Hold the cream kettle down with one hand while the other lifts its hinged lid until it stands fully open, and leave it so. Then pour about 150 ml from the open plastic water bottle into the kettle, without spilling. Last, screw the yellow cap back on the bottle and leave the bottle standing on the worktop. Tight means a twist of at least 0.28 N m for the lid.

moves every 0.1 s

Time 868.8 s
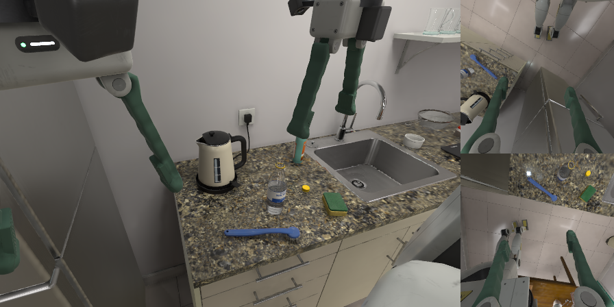C532 R539540338500600500577500564124e605465302 L471542290500600500423500436124e430466228

hold
R498503503500501501500
R496509509500503503493
R493518518500505506500
R489527528500508510494
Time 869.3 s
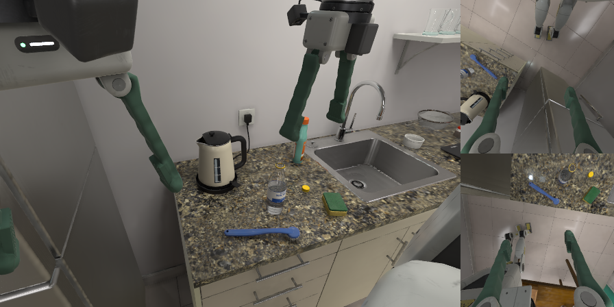C531 R537546344493600500580505559115e607469307 L471542290500600500423500436124e430466229

R486532534500510512500
R486534536500512513494
R485534536500512514500
R484534536500511514494
R484534537501511513500
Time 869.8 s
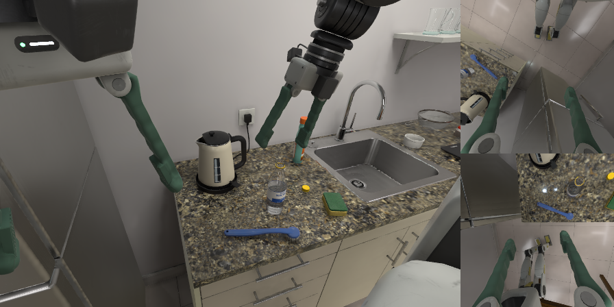C532 R528565364470595502587527541099e617489325 L471542290500600500423500436124e430466228

R484535537501512513495
R485535537501512513500
R485534537501512513494
R485534537501512513500
R486533538502511513494
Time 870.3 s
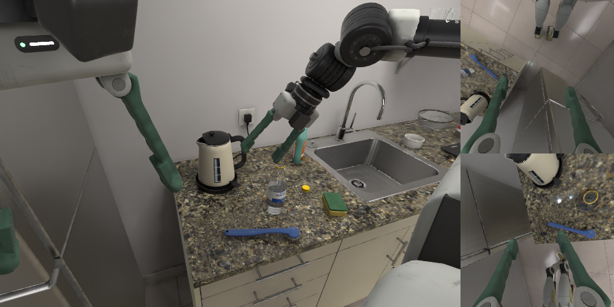C532 R519584384449586511585548522086e623511336 L471542290500600500423500436124e430466228

R489532540505509509500
R492529543508507504494
R495525546512504499500
R498522547516502494493
R500521548517502492500
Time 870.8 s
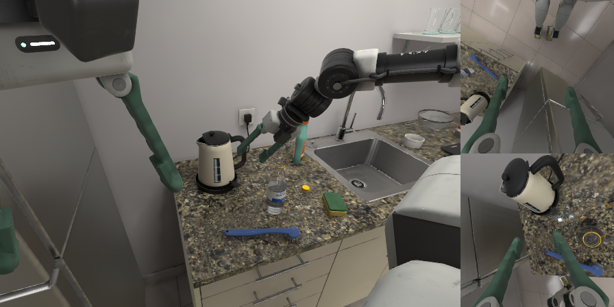C532 R517599408451581532587543523069e616515343 L471542290500600500423500436124e430466228

R501520549518501492494
R502520550518501491500
R501520549517501491494
R500520549517501492500
R500520549518501492494
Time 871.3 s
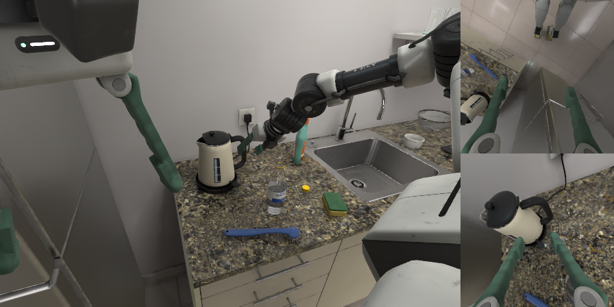C532 R517611435464574557593520531054e599513352 L471542290500600500423500436124e430466228

R500519548518501491500
R500518546517501491500
R500515537513500493500
R500510525509500496500
R499504514506500498500
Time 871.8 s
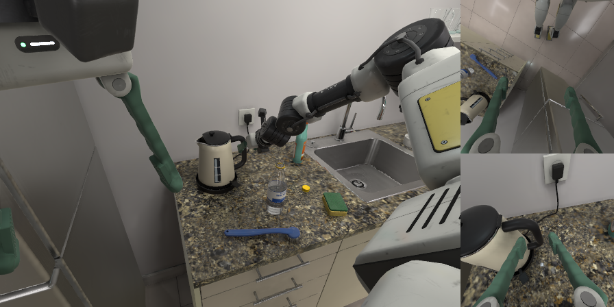C532 R518619455474563573594501533051e583520360 L471542290500600500423500436124e430466228

R499501505503500499497
hold
hold
hold
hold
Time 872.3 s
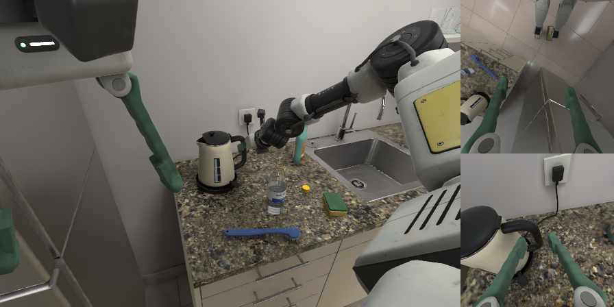C532 R517619456474562574594500533048e582520361 L471542290500600500423500436124e430466228

R499502503
R498505506
R496509511
R494513515
R494514517
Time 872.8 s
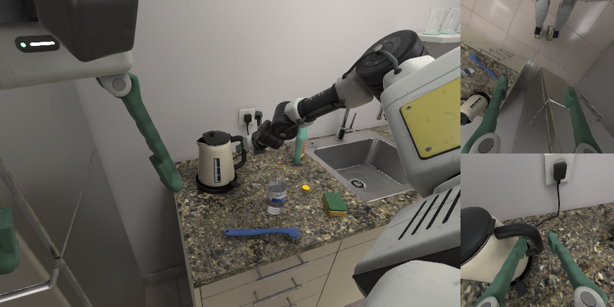C532 R516624461474562574594500533048e577524363 L471542290500600500423500436124e430466228

R495514516
R496510512
R498506507
R499502503e493501501
hold
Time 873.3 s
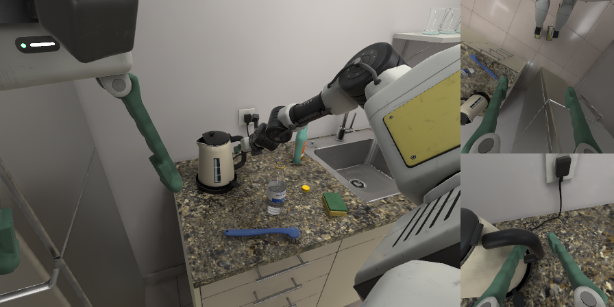C532 R514628466474562574594500533048e571529364 L471542290500600500423500436124e430467228

hold
R500501499500500500460
R500500500500500500460
R500500500500500500460
R500500500500500500462
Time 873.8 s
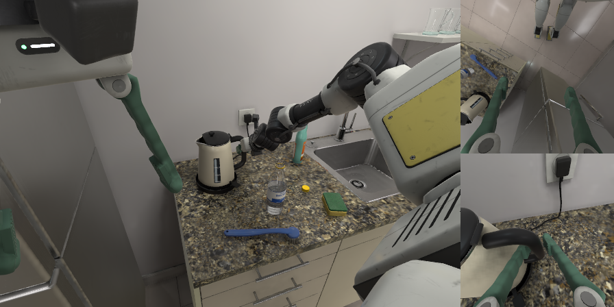C532 R514628466474562574594500533020e571529364 L471542290500600500423500436124e429467228

hold
hold
hold
hold
hold
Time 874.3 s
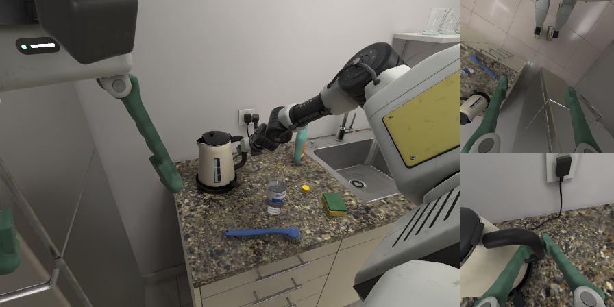C532 R514628466474562574594500533019e571529364 L471542290500600500423500436124e430467228

hold
R501494500
R501488500
R499478498
R496473491500499501500
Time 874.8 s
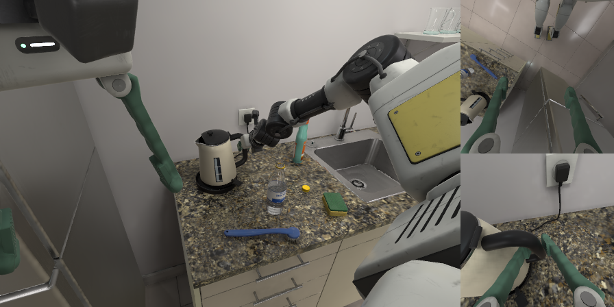C532 R515623465476562575594497533018e572526363 L471542290500600500423500436124e430466228

R495477479500496502500
R490483467499494506500
R491487458498493507500
R491491455497492506500e532490490
R490494454497492506500e528493491
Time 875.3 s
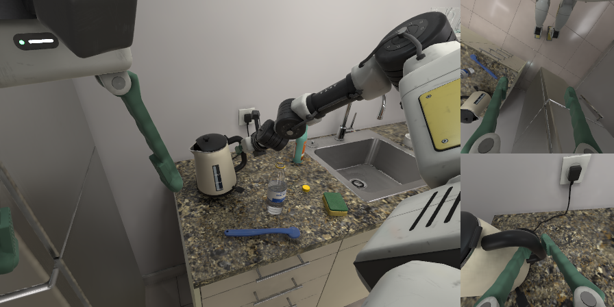C532 R511618445467562571590497544018e583517359 L471542290500600500423500436124e430466228

R490497454497492506500
R489495457497492506500
R491500459496493505500
R494505469497495505500
R496511480497497505500
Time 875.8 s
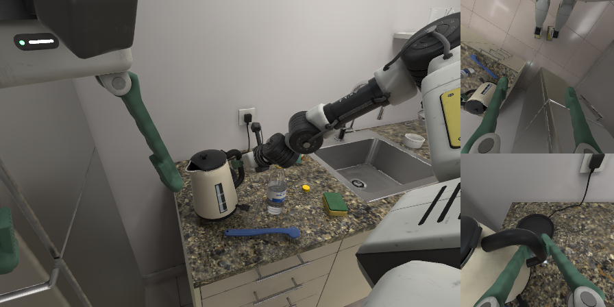C532 R507621426457561567584499555017e592517357 L471542290500600500423500436124e430466228

R498515490
R498515496496499504500
R499512499
R500509498e499507502
R501507497
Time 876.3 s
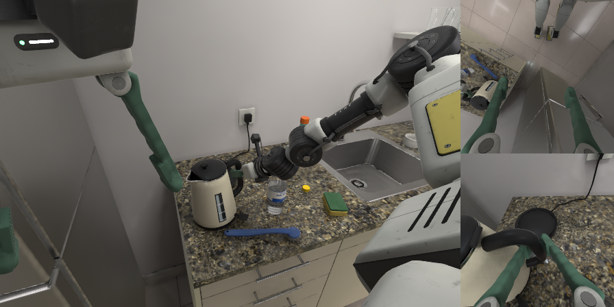C532 R506629424455561566583500556017e590522358 L471542290500600500423500436124e430466228

R501508497
R501507498
R501505498
hold
R501500499
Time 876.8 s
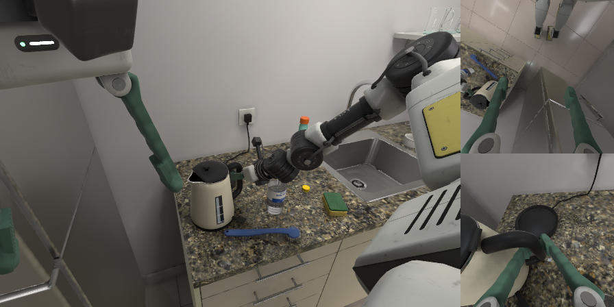C532 R506632424454561564583504556016e590524359 L471542290500600500423500436124e430466228

hold
hold
R501497499500500500500
hold
hold
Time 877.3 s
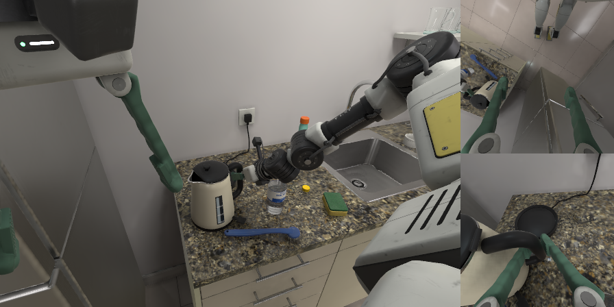C532 R507632424454561564583504556016e591524359 L471542290500600500423500436124e430466228

hold
R501497498
hold
R500497499
hold
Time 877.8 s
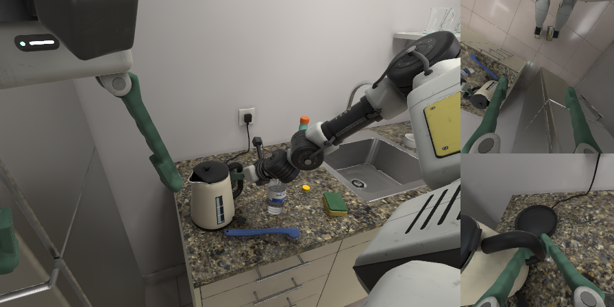C532 R507631424454561565583503556016e591524359 L471542290500600500423500436124e430466228

R500497499500500500530 L500500499500500500497
R500500500 L502501502500499499500
L504502506500496497491e499502503
R503501496 L507506514501493495500e497504504
R505497492499500500500 L511509523501489492492e494507507
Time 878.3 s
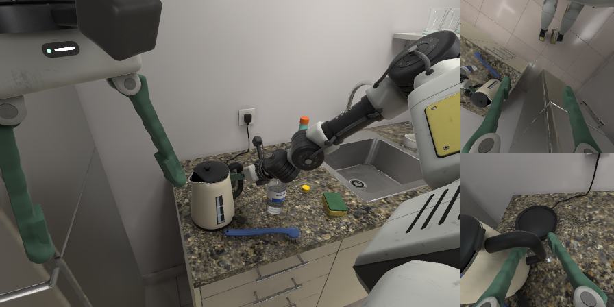C532 R507630423454561565583503556046e591524359 L474544294506600501429505430111e429467230

R509489486499499500500 L514510527501486490500e490513513
R512479479500496499500 L515510529502486490492
R510473475500492498500 L515511529503486489500
R503471475499487496500e529486481 L516510529502485489492
R498472477499484495503e522483482 L515511529502485489500
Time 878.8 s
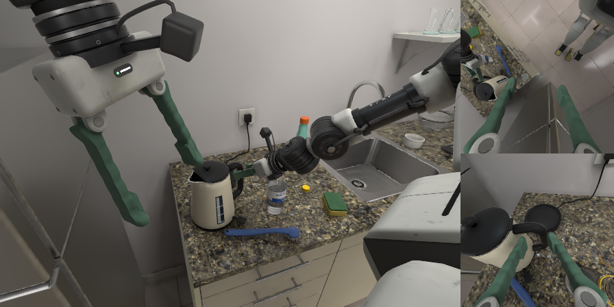C531 R511617411447564557574500568046e607519351 L482550311524597507453518413091e423477240

R496472480500483495500e518483483 L514511530502485489492
R497473479499482495500e514481483 L513511531502485489500
R496471479499481495500 L515510530503485489492
R497471479499481494500 L515511529502485489500
R497471479500482495500 L515510530502485489492
